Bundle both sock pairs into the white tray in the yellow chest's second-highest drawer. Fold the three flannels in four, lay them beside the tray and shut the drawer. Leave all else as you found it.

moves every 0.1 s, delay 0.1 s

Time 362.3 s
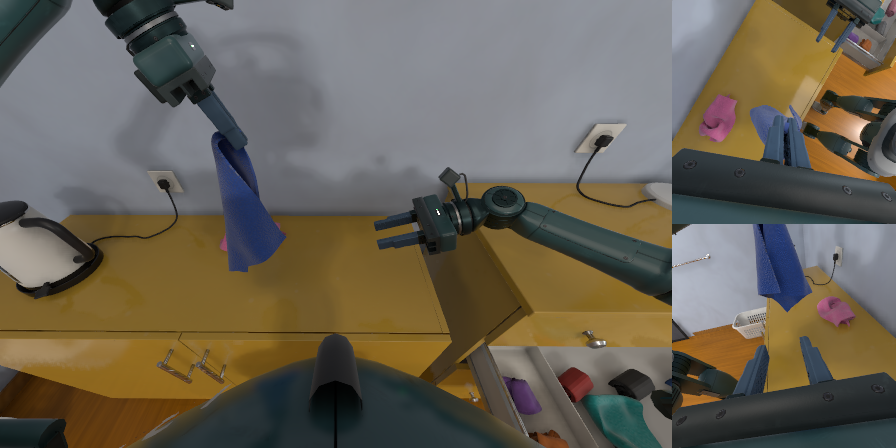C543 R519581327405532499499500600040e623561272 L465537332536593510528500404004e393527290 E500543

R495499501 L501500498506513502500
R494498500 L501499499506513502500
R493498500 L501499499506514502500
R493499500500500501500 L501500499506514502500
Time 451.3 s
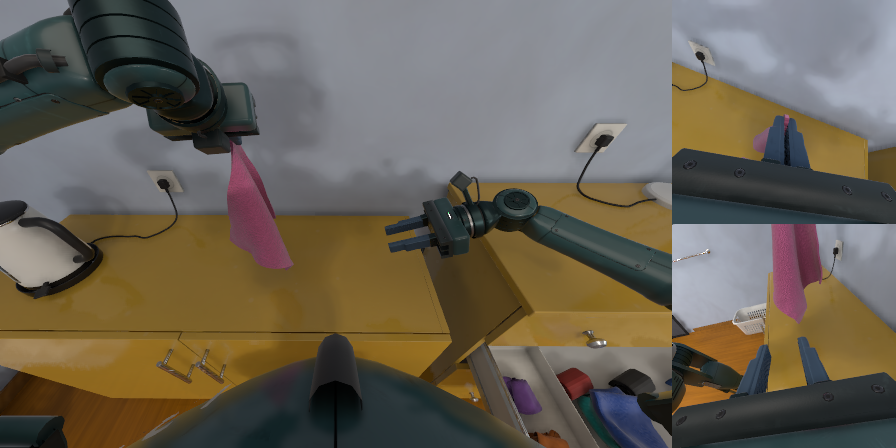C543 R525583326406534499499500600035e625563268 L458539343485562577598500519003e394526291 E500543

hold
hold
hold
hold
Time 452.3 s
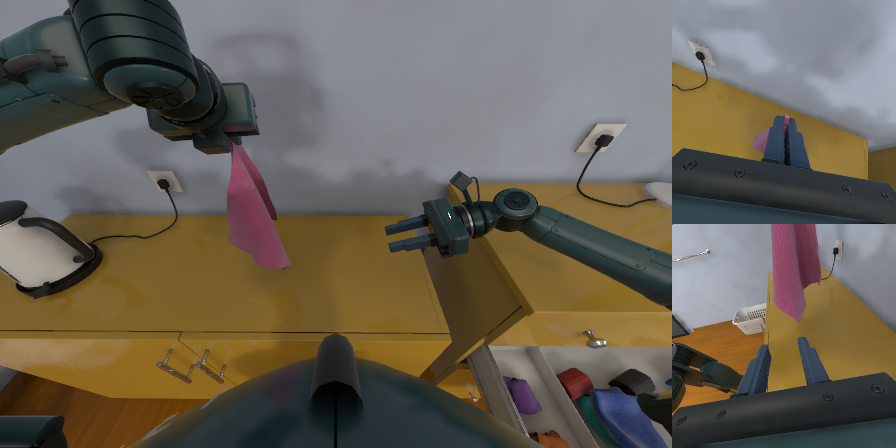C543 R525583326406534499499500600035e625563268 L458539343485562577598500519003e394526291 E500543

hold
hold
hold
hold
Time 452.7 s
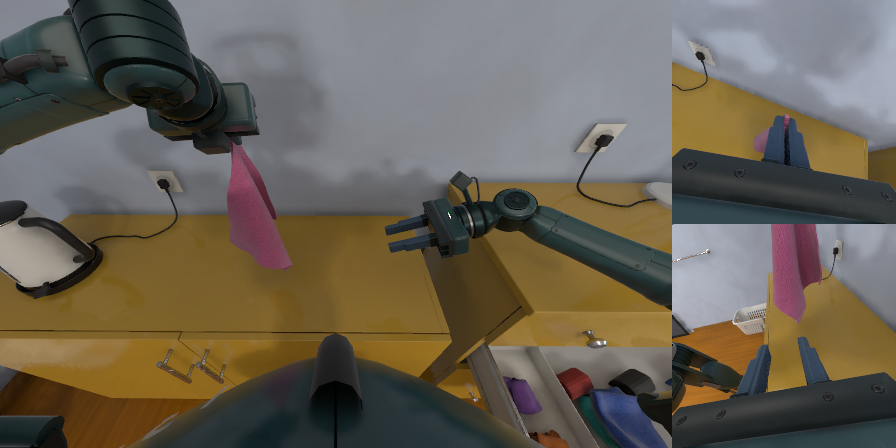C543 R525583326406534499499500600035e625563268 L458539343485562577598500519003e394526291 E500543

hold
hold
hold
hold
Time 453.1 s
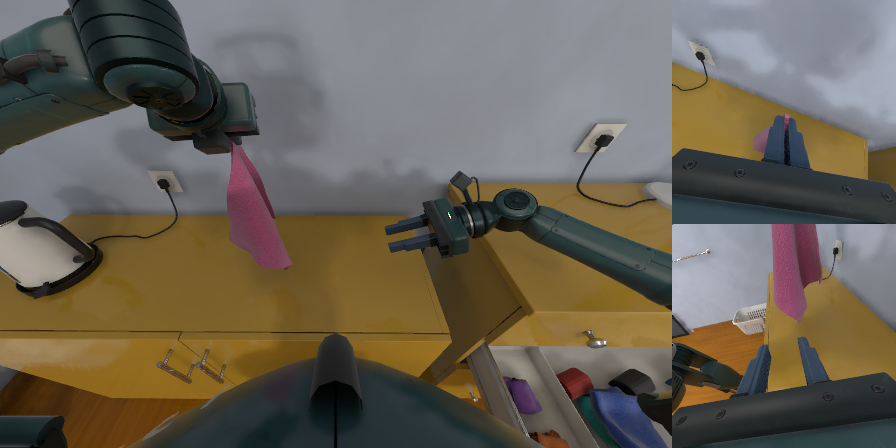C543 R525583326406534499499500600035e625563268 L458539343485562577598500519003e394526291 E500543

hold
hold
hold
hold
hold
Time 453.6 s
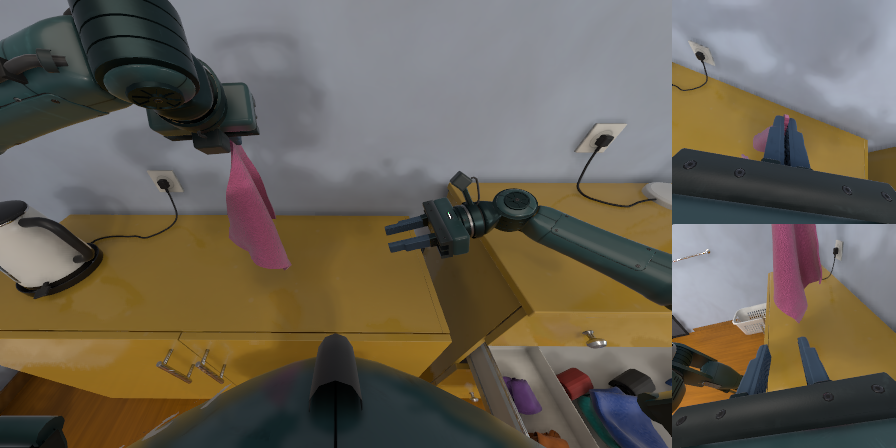C543 R525583326406534499499500600035e625563268 L458539343485562577598500519003e394526291 E500543

hold
hold
hold
hold
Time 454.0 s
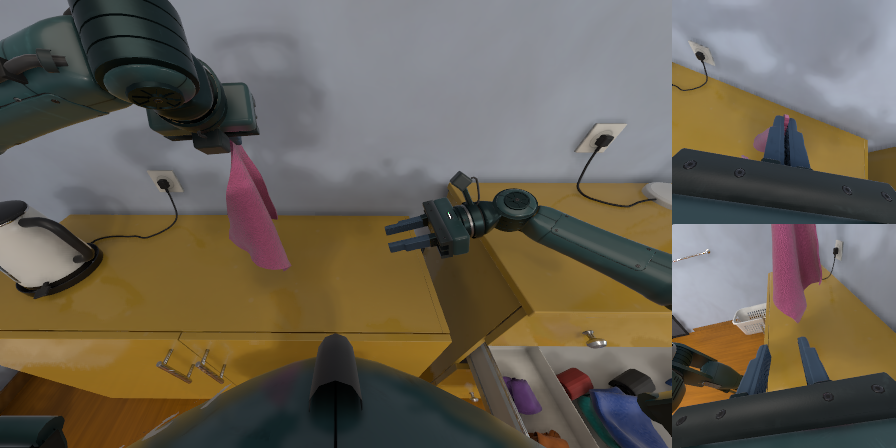C543 R525583326406534499499500600035e625563268 L458539343485562577598500519003e394526291 E500543

R497501502500500501500
R483504512500501504500
R467507523500501508500
R459508529500501509500 L499500501
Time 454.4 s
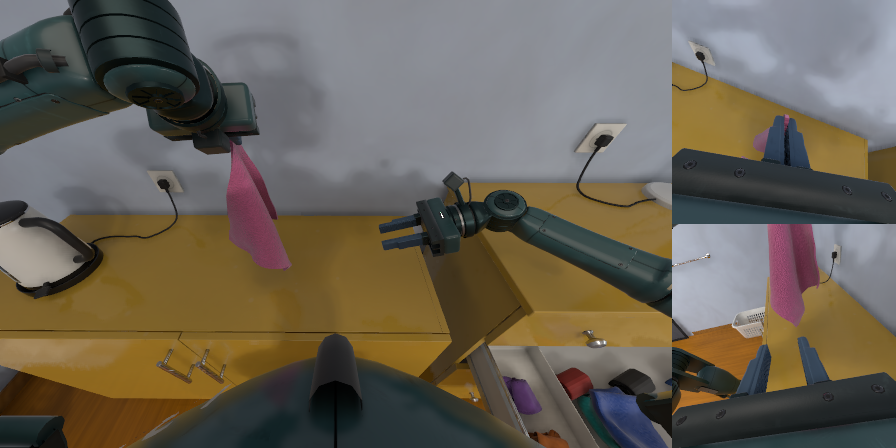C543 R521584329405530500499500600035e623565271 L458539343485562577598500519003e393526291 E500543

R458508530500502510500e465525529
R460508528500503510500e465522525
R460508526500502509497
R460507523500502507500
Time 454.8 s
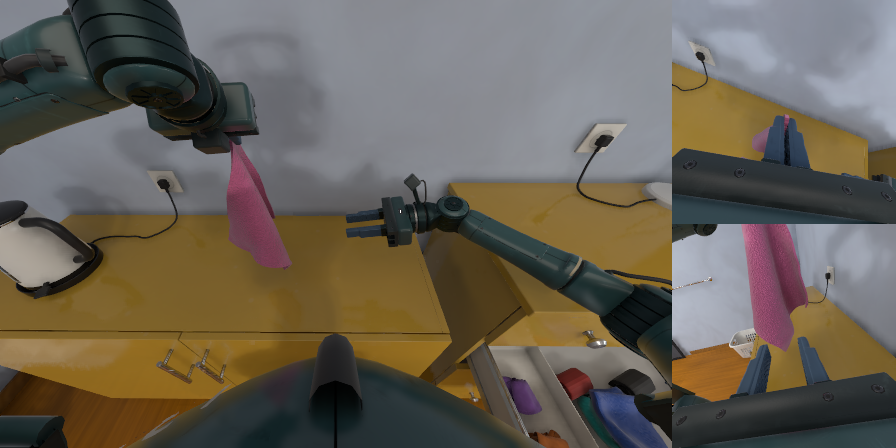C543 R503587341401516501501500600035e608576282 L458539343485562577598500519003e393526290 E500543

R461505520500502505500
R463504517500502505500
R464503515500501505500
R464504514500501504500e466507513
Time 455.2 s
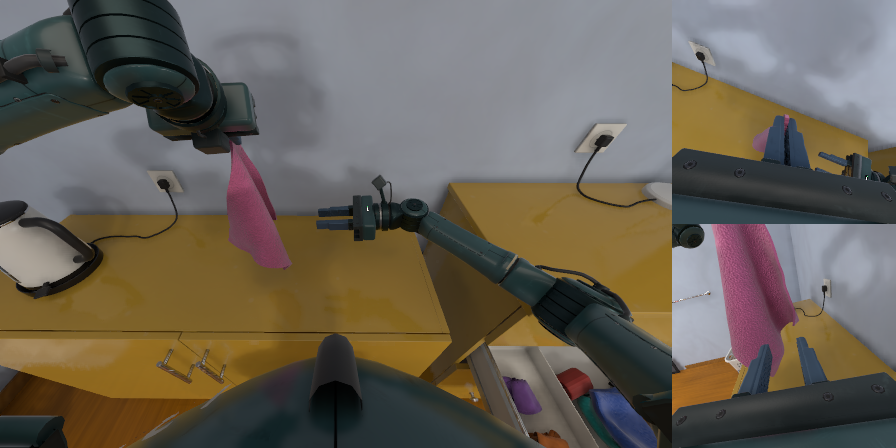C543 R486590349400508503503500600032e592583290 L458539343485562577598500519003e393526290 E500543

R466503513501501504500e468504512
R479502508e479502506
R493501503500501501500
hold
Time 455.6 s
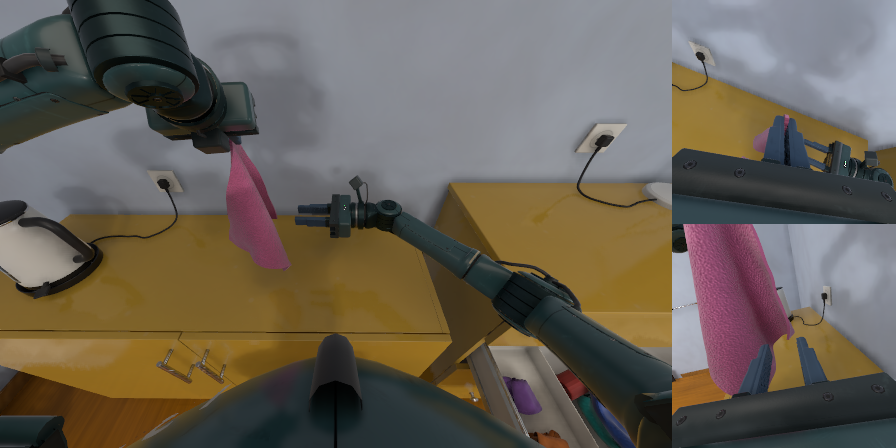C543 R475591353400503504504500600032e579586294 L458539343485562577598500519003e394526290 E500543

hold
R500500500
hold
hold
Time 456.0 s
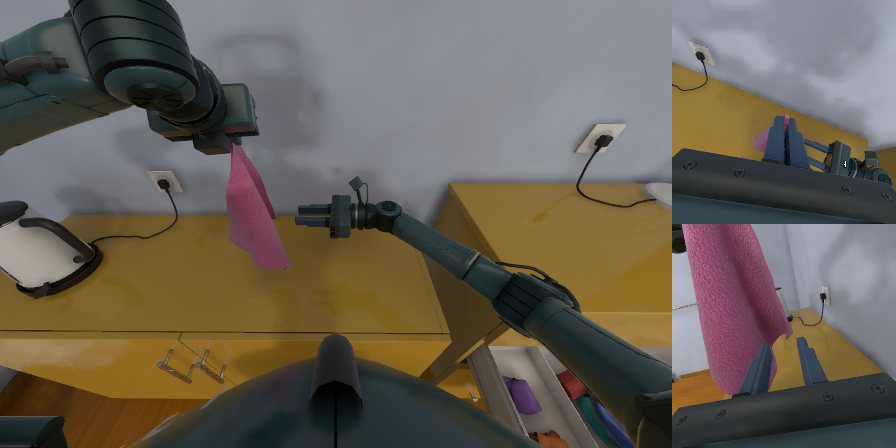C543 R475591353400503504504500600032e579586294 L458540343485562577598500519003e393526290 E500543

hold
hold
hold
R490500502500502500500
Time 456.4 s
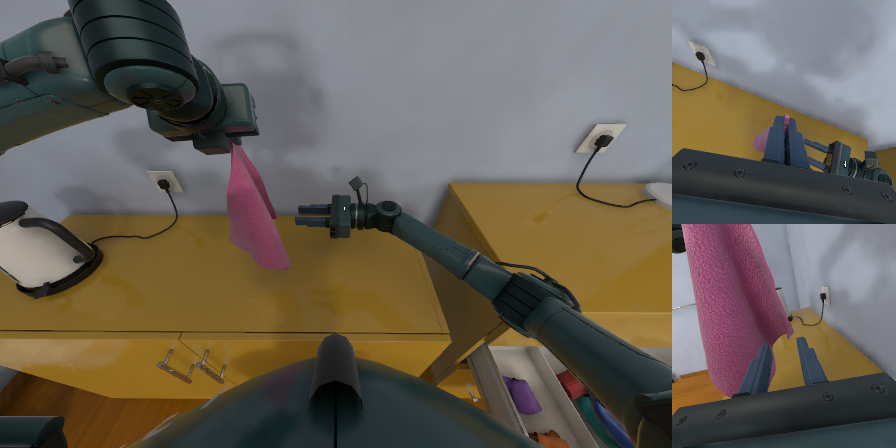C543 R475591353400503504504500600032e579586294 L458539343485562577598500519003e393526290 E500543

R480500503500505500500
R474500503500506499500
R476500503500506499500
R478500504500505500500
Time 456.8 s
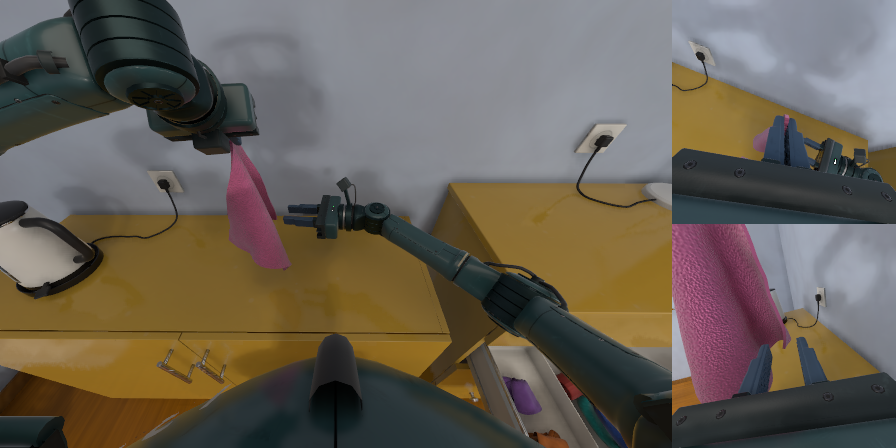C543 R467591355401504511511500599032e575586295 L458539343485562577598500519003e393526290 E500543

R480501504500503500500
R480501503500503500500e486498505
R482500503
R489500502
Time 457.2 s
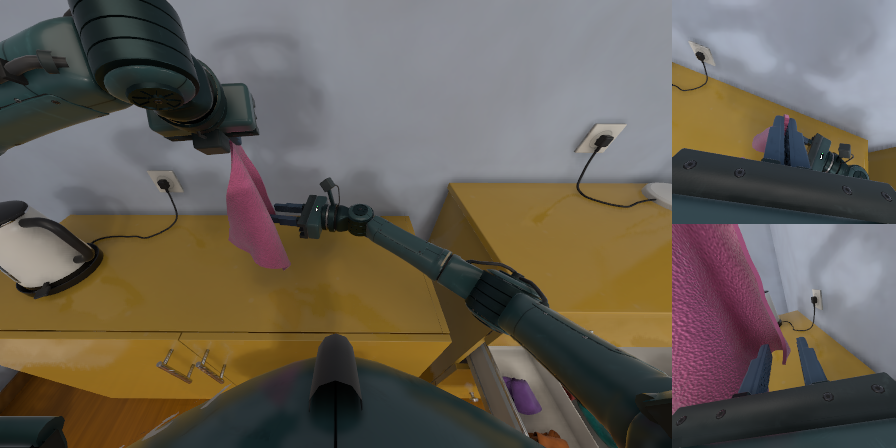C543 R458591356401504516516500599032e569586296 L458539343485562577598500519003e393526290 E500543

R496499501500501500500
hold
hold
hold
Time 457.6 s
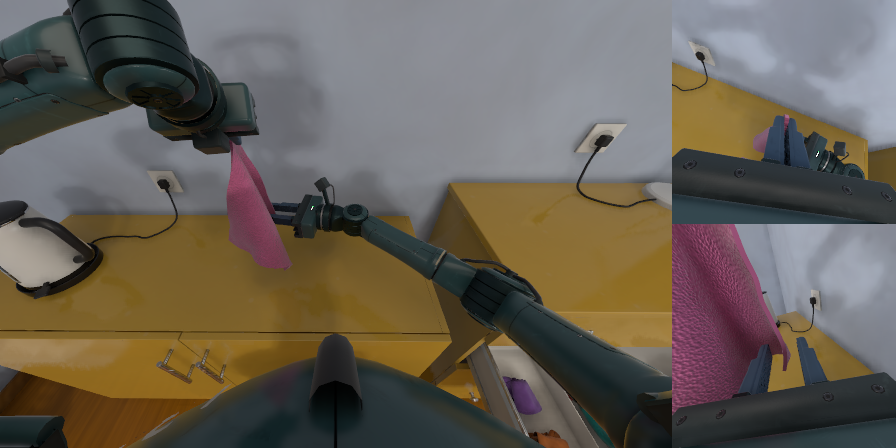C543 R456591356401504517517500599032e566586297 L458539343485562577598500519003e393526290 E500543

hold
hold
R500500500500500500489
hold
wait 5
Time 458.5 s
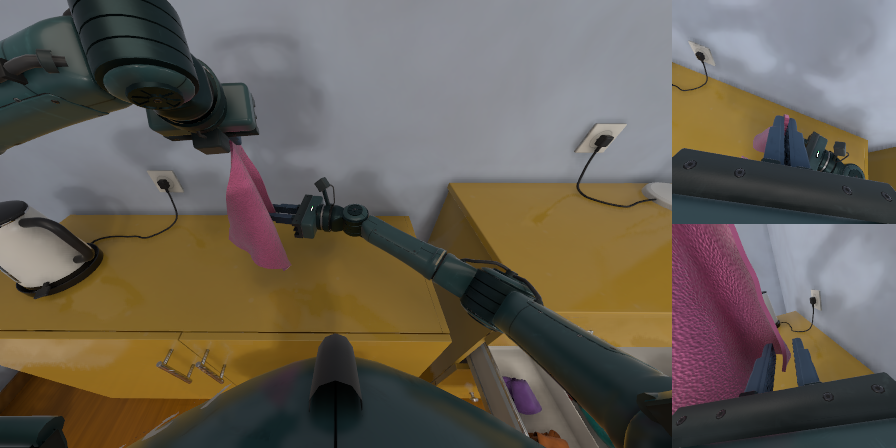C543 R456591356401504517517500599021e566586297 L458539343485562577598500519003e393526290 E500543

hold
R500500500500500500490
hold
hold
hold
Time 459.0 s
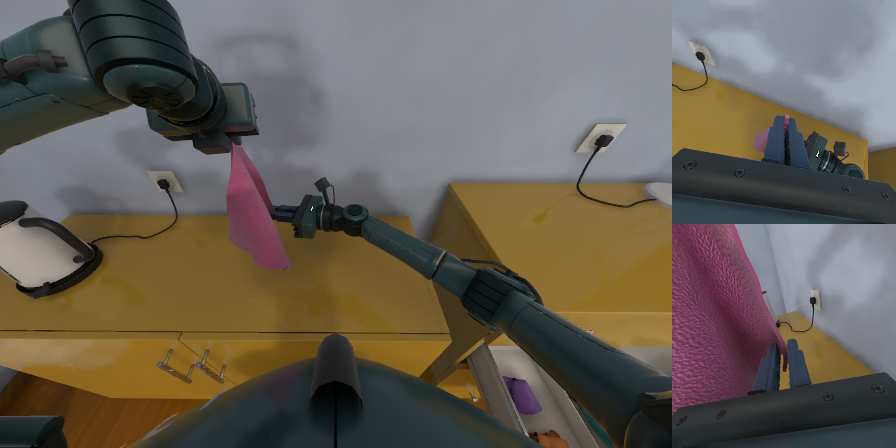C543 R456591356401504517517500599011e566586297 L458539343485562577598500519003e393526290 E500543

R500500500500500500489
hold
hold
hold
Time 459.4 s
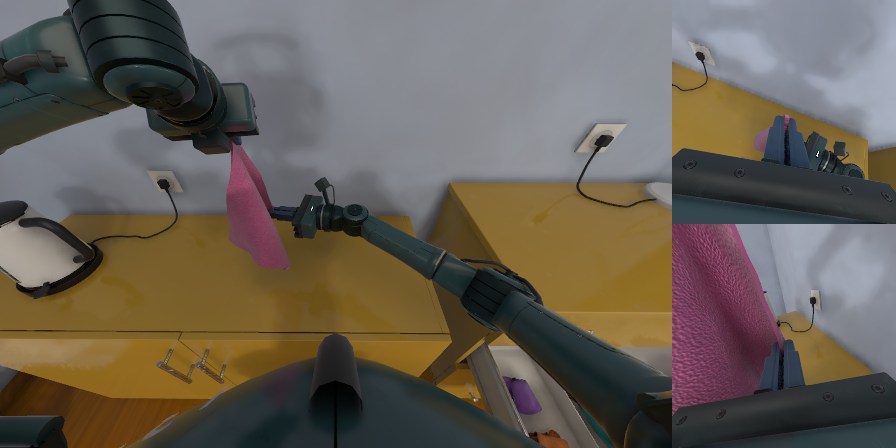C543 R456591356401504517517500599003e566586297 L458539343485562577598500519003e393526290 E500543

hold
hold
hold
hold
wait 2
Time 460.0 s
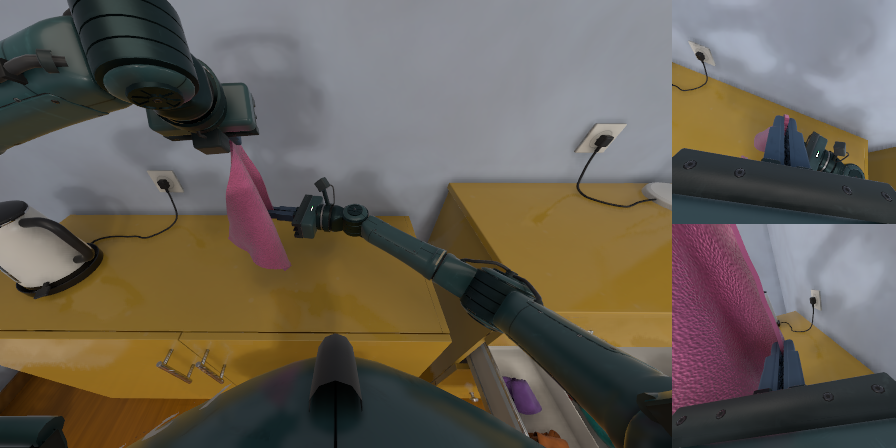C543 R456591356401504517517500599003e566586297 L458539343485562577598500519003e393526290 E500543

hold
hold
hold
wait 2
R512496498499499494500 L500501499501504500500
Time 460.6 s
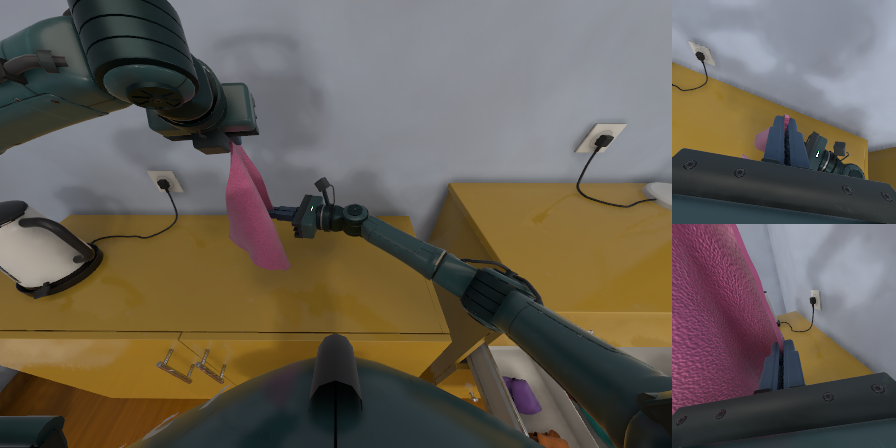C543 R456591356401504517517500599003e566586297 L458539343485562577598500519003e393526290 E500543

R524493495498498487500 L500502498501508500500
R530492495498497484500 L500503497501509500500
R529493494498497484500 L501503497501509499500
R528493495498497485500e528454511 L500503498502510499500
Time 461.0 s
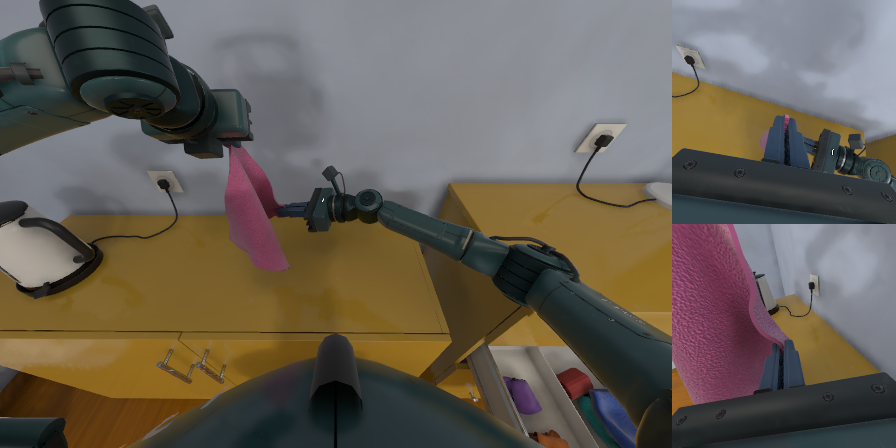C543 R466588355403521514514500599003e577576301 L458540342493560579600500508003e390527288 E500543

R528493495498497485500e525455507 L500503498502510500500
R529492494498497484500e520460504 L500503497501510500500
R529492494497497484500e516463502 L501504497501510500500
R528491494497497485500e514466500 L501504497502510500500
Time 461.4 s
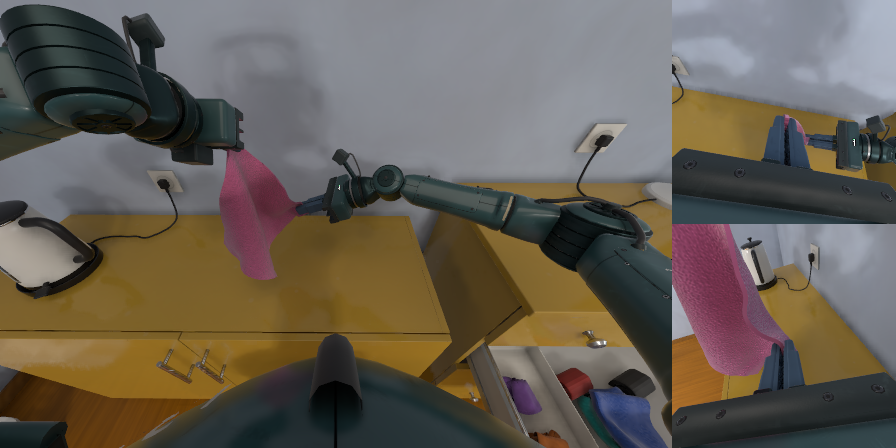C543 R478585352410543510511499599003e588557304 L458542341505559581600500494003e385531282 E500543

R527490494498497485500e510466500 L501504497502510500500
R524488494499497484500 L502505497502510499500
R522486494499497484500 L503506497502510499500
R519485494499497484500 L504508497502510499500
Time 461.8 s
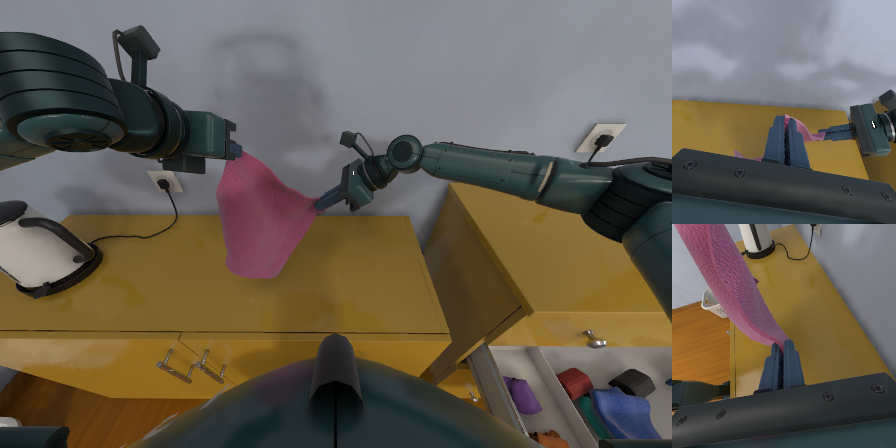C543 R491580350424565505506500600003e594539304 L459544340518556581598500478003e379535275 E500543

R519484495500497483500 L505508497502510499500
R518483494500497483500 L505508497503510499500
R518483493499497484500 L505508496503510499500
R518482494499497484500 L505508496503510499500
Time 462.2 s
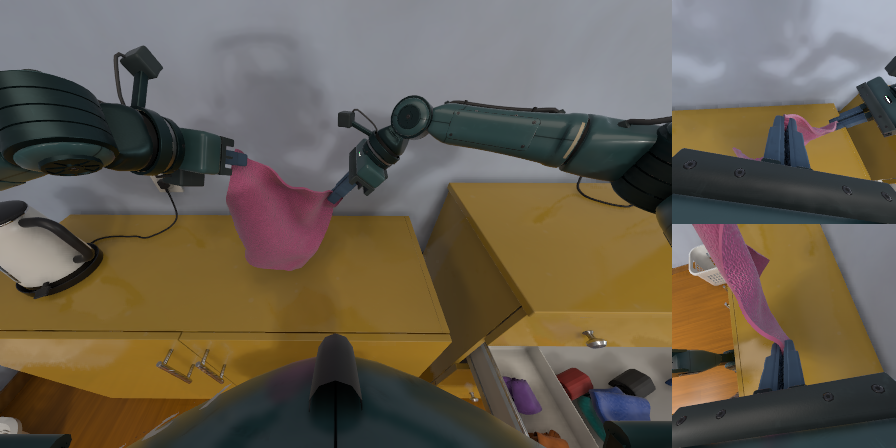C543 R498574348439579503503499600003e593530303 L460547339529553580594499466003e376537271 E500543

R518483494499497484500e491472498 L505508497502510499500
R518483494499497484500 L505508497502510499500
R518482494499497484500 L505509496503510499500
R517482494500497484500 L506509495503511499500
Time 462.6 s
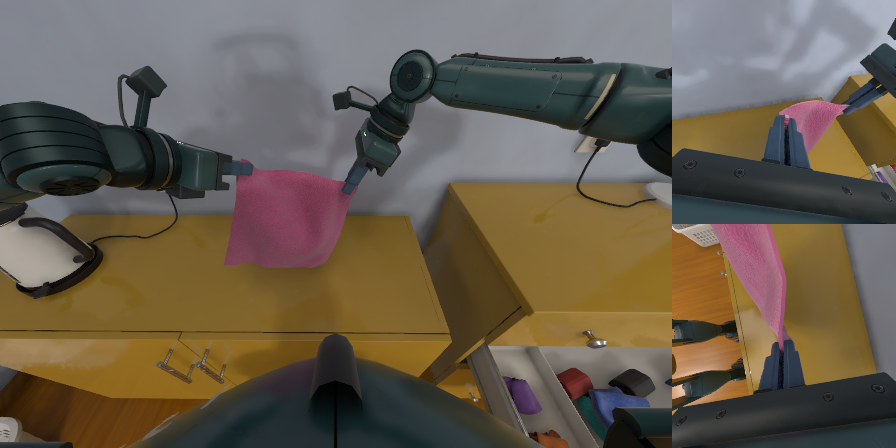C543 R507566345462593499498500600003e589517302 L463551337543549576587500451003e373540264 E500543

R516482494500497484500 L507510495502510498500
R514481494500497484500 L510513495502510498500
R512481495501496485500 L512515495503510497500
R509481495501496486500 L515516494504510497500
